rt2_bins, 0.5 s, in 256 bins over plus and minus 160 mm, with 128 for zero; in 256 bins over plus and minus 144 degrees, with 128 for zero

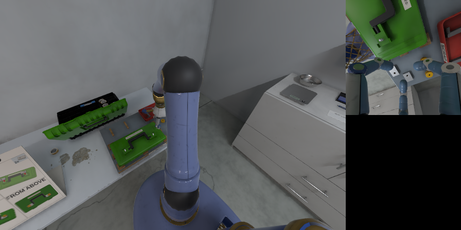R 415 -210 107, 3 2 -100, 47 -88 0, 46, tips 0 -31 133, 27 16 132, -27 16 133. Base. Camera -2 95 724, 49 -47 -73, -69 -72 0

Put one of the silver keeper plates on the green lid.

0 109 71 95 128 129 103 172 128 128 128 128 128 128 128 128 128 128 128 128
